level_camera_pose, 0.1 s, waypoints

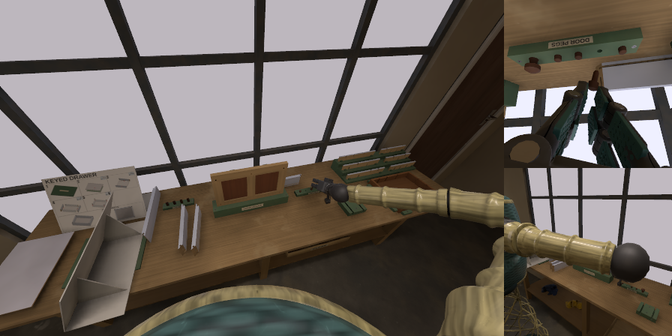R 382 728 699, -12 57 81, -96 -29 6, 13. Base. Head -5 41. Camera 1674, 0 66 76, 100 0 0
R595682425488557581404471506013 B500500500 E500500

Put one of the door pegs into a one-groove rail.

R595680423490558581408463515000 E499500
